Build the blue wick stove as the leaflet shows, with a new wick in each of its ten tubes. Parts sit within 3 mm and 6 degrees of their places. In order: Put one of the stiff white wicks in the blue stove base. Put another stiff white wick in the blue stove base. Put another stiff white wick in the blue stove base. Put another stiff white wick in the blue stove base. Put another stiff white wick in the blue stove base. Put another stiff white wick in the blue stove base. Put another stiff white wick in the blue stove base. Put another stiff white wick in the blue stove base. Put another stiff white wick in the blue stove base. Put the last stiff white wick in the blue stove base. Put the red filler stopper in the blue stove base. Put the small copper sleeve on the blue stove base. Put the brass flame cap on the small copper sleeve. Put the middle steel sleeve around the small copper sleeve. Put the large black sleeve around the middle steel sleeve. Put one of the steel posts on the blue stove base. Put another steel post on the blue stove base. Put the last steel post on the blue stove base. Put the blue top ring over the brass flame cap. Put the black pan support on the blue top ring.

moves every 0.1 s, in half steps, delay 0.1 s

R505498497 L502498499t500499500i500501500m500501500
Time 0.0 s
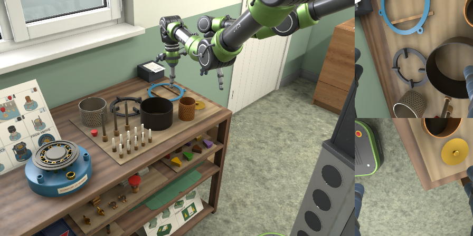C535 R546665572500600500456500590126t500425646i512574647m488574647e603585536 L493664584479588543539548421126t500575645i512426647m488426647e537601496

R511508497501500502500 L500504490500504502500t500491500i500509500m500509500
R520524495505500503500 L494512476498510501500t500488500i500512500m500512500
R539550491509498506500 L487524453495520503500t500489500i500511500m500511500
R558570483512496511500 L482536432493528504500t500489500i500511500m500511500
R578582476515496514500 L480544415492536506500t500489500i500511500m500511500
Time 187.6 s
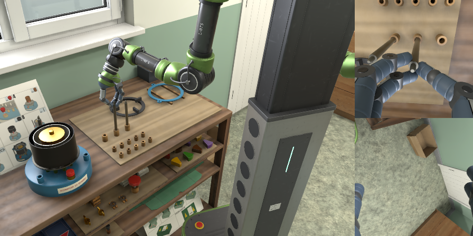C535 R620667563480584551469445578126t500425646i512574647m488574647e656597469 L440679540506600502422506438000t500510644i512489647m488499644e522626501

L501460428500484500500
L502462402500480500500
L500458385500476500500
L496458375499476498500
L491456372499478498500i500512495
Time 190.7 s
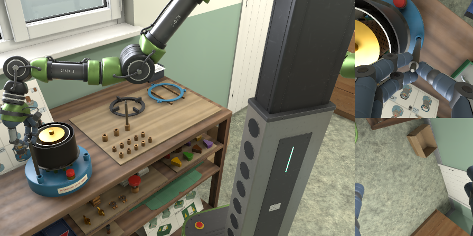C535 R620667563480584551469445578126t500425646i512574647m488574647e655597469 L387664454507599508468509406000t500511645i512490647m488499644e473608485

L503502503
L503506503
L503510503
L502512500
L502512500
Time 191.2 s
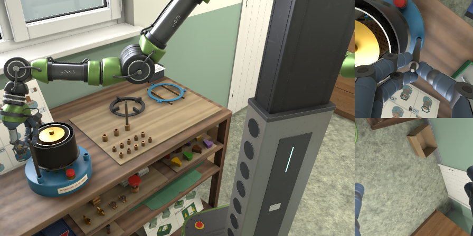C535 R620667563480584551469445578126t500425646i512574647m488574647e655597469 L387665454507599508468509406000t500511645i512490647m488499644e473608485

L502512500
L502512500
L502512500
L502512499
L502512499
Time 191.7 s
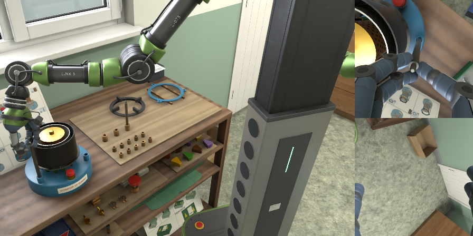C535 R620667563480584551469445578126t500425646i512574647m488574647e655597469 L387668454507599508468509406000t500511645i512490647m488499644e473608485

L502512499
L502512500
L502512500
L502512500
L502510500
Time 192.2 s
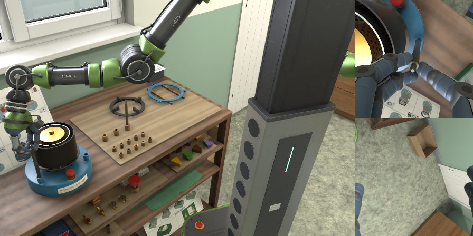C535 R620667563480584551469445578126t500425646i512574647m488574647e655597469 L387671454507599508468509406000t500511645i512490646m488499644e473608485

hold
hold
hold
L502496500t500494498i500512495
Lt500497499i500505498
Lt500501500i500499500
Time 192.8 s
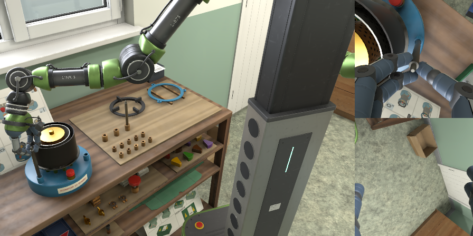C535 R620667563480584551469445578126t500425646i512574647m488574647e655597469 L387672454507599508468509406000t500511645i512490647m488499644e473608485

L502492500t500502500i500498500m500498500
L502476500t500503500i500497500m500496500
L503460503t500504500i500497500m500495501
L506454508500502500500t500507500i500494500m500488502
L512458517500504500500t500504500m500488502
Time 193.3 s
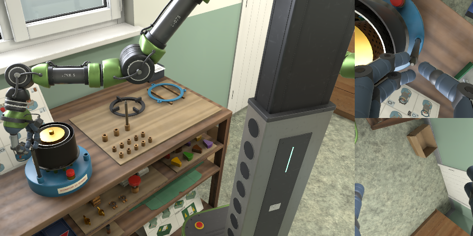C535 R620667563480584551469445578126t500425646i512574647m488574647e655597469 L387667454506600508468509406010t500516645i512485647m488493644e473608485

L525464539500508500500t500503501m500489502
L538468563500512500500t500501500
L553470587500518500500m500496501
L563470604500522500500
L571470614500524500500
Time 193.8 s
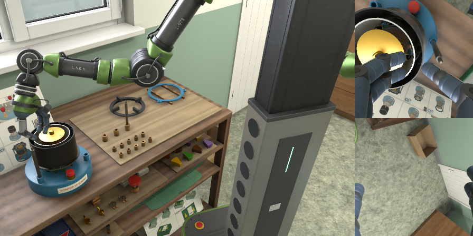C535 R620667563480584551469445578126t500425646i512574647m488574647e655597469 L393661465507600507461509409020t500519645i512482647m488483646e480613489

L574474617500524500500
L574478617500524500500
L576486616500526500500
L579498614500528500500
L581510613500528500500
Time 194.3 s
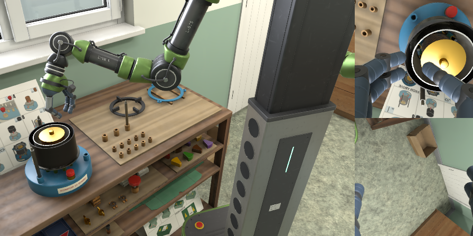C535 R620667563480584551469445578126t500425646i512574647m488574647e656597469 L408657490507600505444508417021t500519645i512482647m488482647e496621498

L582522611500526500500
L582530611500522500500
L580536609502516500500
L581540607501514502500
L579542606502510500500
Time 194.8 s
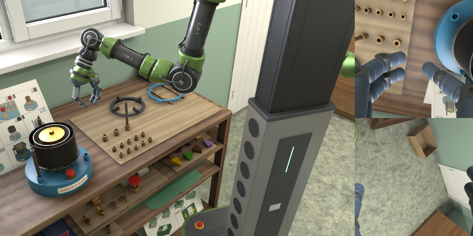C535 R620667563480584551469445578126t500425646i512574647m488574647e656597469 L425662513507600503431507428021t500519645i512482647m488482647e512625501

L579544606500508500500
L576544608500506500500
L579544606500506500500
L577542606501506502500
L574544601502506500500
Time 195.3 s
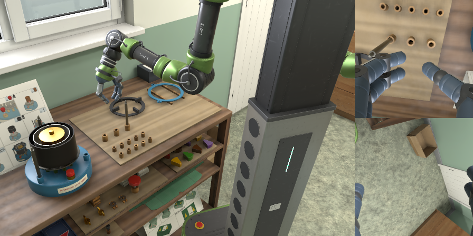C535 R620667563480584551469445578126t500425646i512574647m488574647e656597469 L441672536506600502427506432021t500519645i512482647m488482647e521626501

L560544581502506500500
L541544558
L523544531
L509544513
L503532503
